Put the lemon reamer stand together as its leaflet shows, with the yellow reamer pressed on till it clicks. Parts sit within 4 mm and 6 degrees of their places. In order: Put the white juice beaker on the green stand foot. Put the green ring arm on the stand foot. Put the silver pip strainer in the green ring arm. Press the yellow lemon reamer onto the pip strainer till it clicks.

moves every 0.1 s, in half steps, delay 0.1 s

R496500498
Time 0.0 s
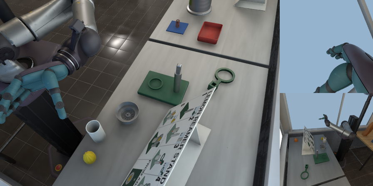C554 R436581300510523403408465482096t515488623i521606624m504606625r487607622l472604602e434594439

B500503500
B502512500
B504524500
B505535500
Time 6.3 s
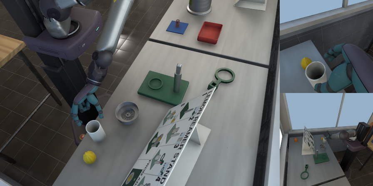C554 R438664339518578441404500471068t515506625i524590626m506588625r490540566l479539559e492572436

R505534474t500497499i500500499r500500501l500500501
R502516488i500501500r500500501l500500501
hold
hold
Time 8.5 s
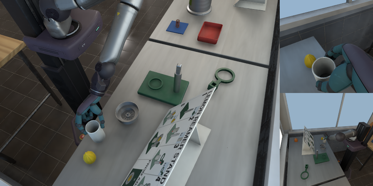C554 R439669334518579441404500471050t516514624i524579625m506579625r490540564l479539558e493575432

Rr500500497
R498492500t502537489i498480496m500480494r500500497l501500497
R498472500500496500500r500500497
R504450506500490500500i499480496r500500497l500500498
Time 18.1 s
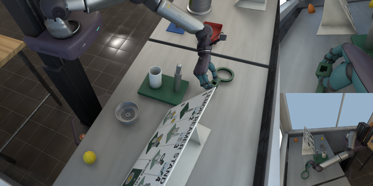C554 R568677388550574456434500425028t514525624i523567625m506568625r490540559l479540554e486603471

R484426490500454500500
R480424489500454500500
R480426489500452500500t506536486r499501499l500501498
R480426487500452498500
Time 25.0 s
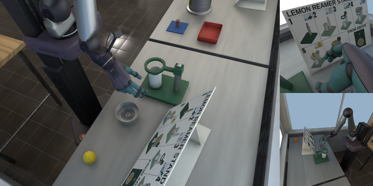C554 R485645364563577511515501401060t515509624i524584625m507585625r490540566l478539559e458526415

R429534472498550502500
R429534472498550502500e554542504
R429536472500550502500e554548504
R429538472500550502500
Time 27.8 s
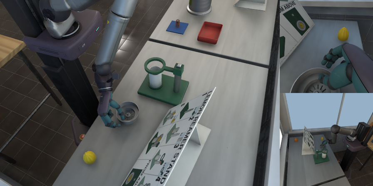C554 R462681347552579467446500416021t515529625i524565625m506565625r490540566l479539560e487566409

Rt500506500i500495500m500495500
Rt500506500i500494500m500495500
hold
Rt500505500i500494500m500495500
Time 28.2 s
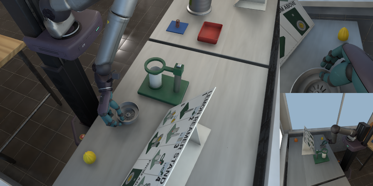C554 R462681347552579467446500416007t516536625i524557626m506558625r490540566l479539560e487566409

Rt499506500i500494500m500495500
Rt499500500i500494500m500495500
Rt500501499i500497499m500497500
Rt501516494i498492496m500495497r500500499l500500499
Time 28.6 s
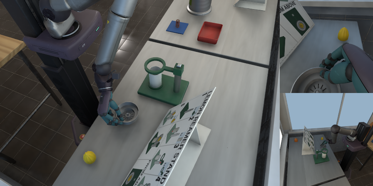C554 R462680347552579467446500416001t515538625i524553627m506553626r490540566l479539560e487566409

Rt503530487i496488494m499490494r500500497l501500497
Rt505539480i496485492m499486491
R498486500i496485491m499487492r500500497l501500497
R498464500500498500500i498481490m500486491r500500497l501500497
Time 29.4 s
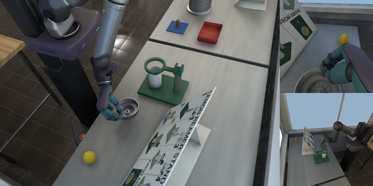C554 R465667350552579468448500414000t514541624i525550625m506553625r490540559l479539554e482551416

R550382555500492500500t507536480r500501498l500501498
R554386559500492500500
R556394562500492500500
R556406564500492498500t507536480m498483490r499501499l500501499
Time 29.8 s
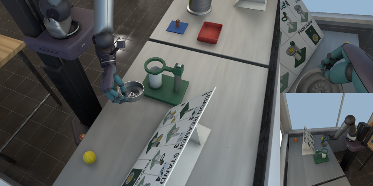C554 R474648359553579470452499412000t514541624i525550625m507553625r491541558l479540552e467532439

R556420566502492498500
R556434570502492498500
R558446574502492500500t508536480r500501499l500501499
R566460580500490498500
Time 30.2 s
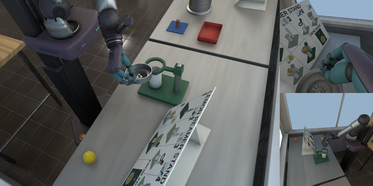C554 R483636370554580473455500410000t514541624i525550625m506553625r490542557l478541551e454530466

R577474588500488496500
R568498580500490496500
R550526561
R527536533
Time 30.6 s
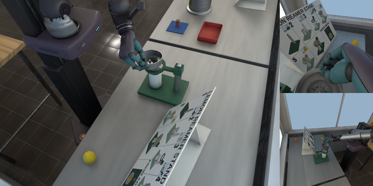C554 R495635383556579475460500408000t514541624i525550625m506553625r490542556l478542551e451555496

R512530514502498500500
R502514504t509537480i494483492r500501500
hold
hold
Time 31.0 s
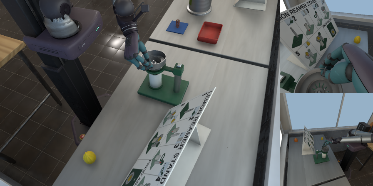C554 R497639385557579476461500408000t514541624i522552626m505553625r490543556l478542550e451558497

hold
R498502498508500498500
R500506496516500494500
R500510496520500493500
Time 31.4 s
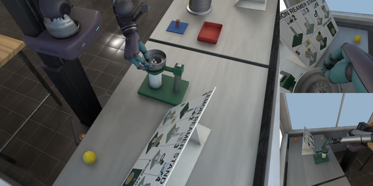C554 R497639386557579479461504408000t514541624i521552626m505553624r490543556l478542550e452552493

R500510496516500494500
R496512498510504496500
R494516502506508498500
R492520504502514498500e512596574
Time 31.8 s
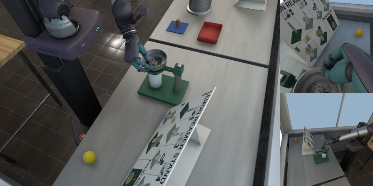C554 R497642385559579484459512409000t514541624i521552626m505553624r490543556l478542550e454543484

R492520506502518498500e507644602
R492518504500522498500
R492514504500522500500
R490508502500516500500
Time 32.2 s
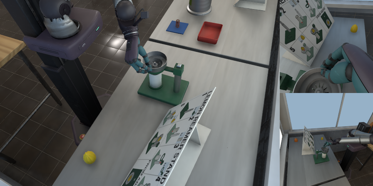C554 R496645386558578478451512414000t514541624i521552626m505553624r490543556l478542550e455560496

hold
R496500498
hold
hold
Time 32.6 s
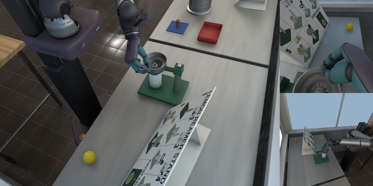C554 R495646386557578475446512416000t514541624i521552626m505553624r490543556l478542550e454570501

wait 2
R498498498t507528487i498484493m500488494
R498494498t502510497i500495498m500496498
R498492498t500499500i501501500m499501500
R496486498t500498499i501503500m498503500
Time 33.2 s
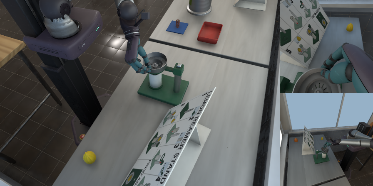C554 R496645386557579475447512416000t514540625i520553626m506553625r490543556l478542550e454570501

R494468498t500496499i500505500m500505500
R488450490500502500500t501484499i500517499m500516500r500498503l500499503
R467446467500506504500t501473500i501522500m500523501r500499503
R440456442500512508500t501478500i501518500m500521501r500498507l501498506
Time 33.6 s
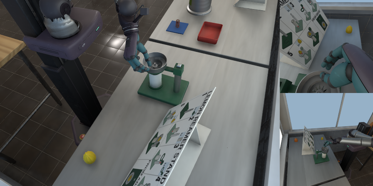C554 R494639385556579474446512417030t514524624i521569626m505569625r490542558l478541553e452567501

R420482418502516510500i502513500m501512500r500500504l500499503e552458442
R409506407502516512500t500497500i502506500r500500504
R407524403502514510500r500500502l500500502
R409532407500512510500r500500502
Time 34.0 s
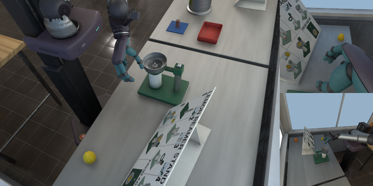C554 R480638371549583471438509422054t515512624i523581626m506581625r490541564l478540556e462557488

R426528424500510506500r500500502e546400353
R440526444500508506500r500499501l501500502e516392345
R453520459r500499501e477374329
R461514465500504504500e461388333
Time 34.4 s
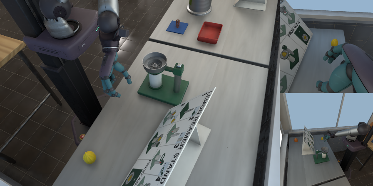C554 R469643360544585469434507425054t515512624i524581626m506581625r490540566l479539559e466538461

R469510465e464424363
R467512461500504502500e483460392
R450522445500506502500e499482384
R432532428502508504500
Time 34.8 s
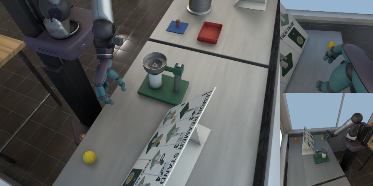C554 R463645353542585468433506426054t515512624i524581626m506581625r490540566l479540559e462528439

R418540414502510506500
R411542408502510506500
R407544409502512508500
R405544409502514508500
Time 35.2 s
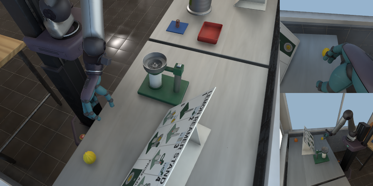C554 R451652341538587467429504430054t515512624i524581626m506581625r490540566l479540559e462528420

R403544409504514510500
R403544413504516510500
R412540422504514510500
R424534436502512508500
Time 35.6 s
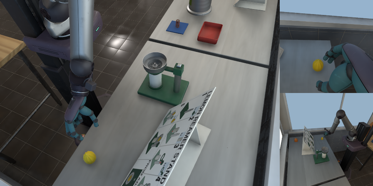C554 R434660324529590467423502437054t515512624i524581626m506581625r490540566l479540559e460536394

R449522459502508506500
R471512481
hold
R496500500
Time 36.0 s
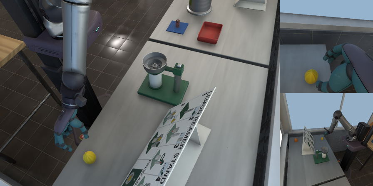C554 R427663319526591467421500439054t515512624i524581626m506581625r490540566l479540559e459540388

hold
hold
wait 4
R506522494t500501500i500499499m500499500
R512546486
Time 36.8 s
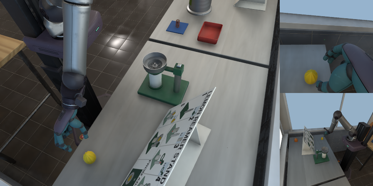C554 R427663318526591467420500439054t515512624i524581626m506581625r490540566l479540559e459541387

R517566477
R517572475
R519572475
R517566477
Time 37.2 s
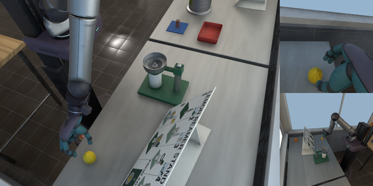C554 R430672315526591467421500439052t515513624i523580625m506580625r490540566l479540559e462548382

R512546484
hold
hold
hold
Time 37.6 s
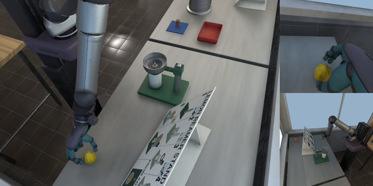C554 R432681312526591467421500439052t515513624i523580625m506580625r490540566l479540559e465557378

R498500502
hold
Rt500505500i500495500m500495500
hold
Rt500505500m500495500
Rt500504500i500496500m500495500
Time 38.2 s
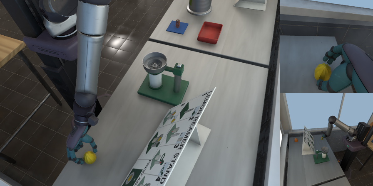C554 R432681312526591467420500439044t515517624i523576625m506576625r490540566l479540559e465557378

Rt500504500m500495500
Rt500504500i500497500m500495500
Rt500499500i500497501m500501500
Ri500497501m500501500
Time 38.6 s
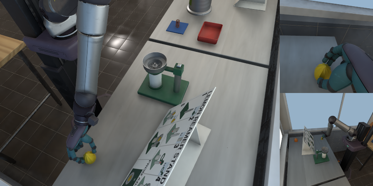C554 R432681312526591467420500439037t515520625i523572625m506572626r490540566l479540559e465557378

Ri500496500
Rt500505499i500498499m500498499
Rt501512498i500496498m500494498r500500498l500500498
Ri500496499m500495499r500500497
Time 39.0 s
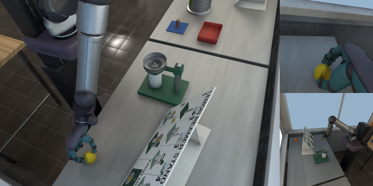C554 R432681312526591467420500439037t515519624i524570625m506572625r490540566l479540559e465557378

R498486500i499495499m500495499l501500497
R498466500500498500500t501512498i499494499m500494499r500500497
R508442512500492500500t501514497i499492498m500493498r500500497l501500498
R527424533500486500500r500500497l500500498
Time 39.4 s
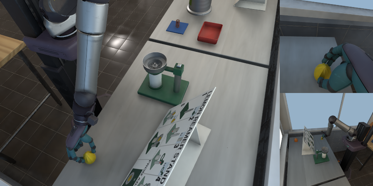C554 R432678312526591467421500439035t515521624i524570625m507571625r490540562l479540556e464553380

R548416557500480500500t501515497r500500497l500500498
R562416572500476500500l500500498
R568420582500474500500t501516497i499492499m499492498r500501497l500501498e501424608
R570426586500474500500t502518496i499491498m499491497l500501498
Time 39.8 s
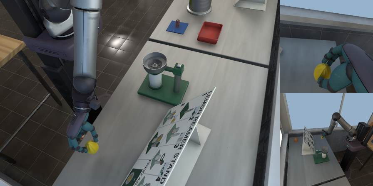C554 R440665321529591470428500430034t515521624i524569625m507571625r491540559l479540553e463539394

R573430590500476500500t502520495i499490498m499490497
R573436592500478500500t502521495i499489498r499501499l500501499
R575438594500480498500
R575442596500480498500r499501499l500501499
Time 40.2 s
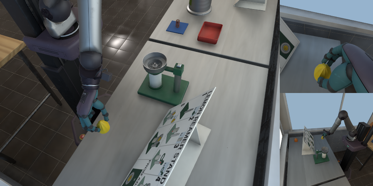C554 R453653336533591474438500421034t515521624i524569625m506571625r490541557l479541552e464530416

R575444594500482498500
R571448592500482500500
R571450590500484500500
R573452592500484500500
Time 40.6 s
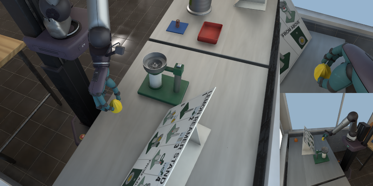C554 R465644351535591478447500415033t515521624i524569626m506571625r490542556l478542551e464530445

R577450594500484498500
R579450598500484498500
R579450600500482498500
R579454600500480500500
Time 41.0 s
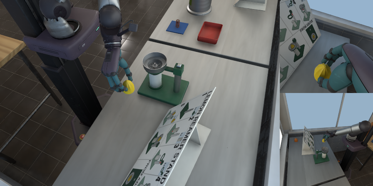C554 R478636367537591481454500411033t515521624i524569626m506571625r490542556l478542551e460544479

R577460602500476500500
R577470602500472500500e423546590
R575484600500472500500
R569500592502474500500
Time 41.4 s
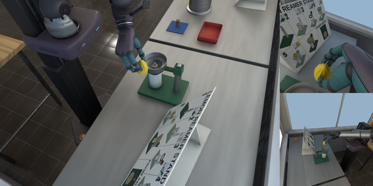C554 R492630384539591486467500406033t515521624i524569626m506571625r490542556l478542551e448553496

R556518576502480500500
R535538551
R519548527
R506536510
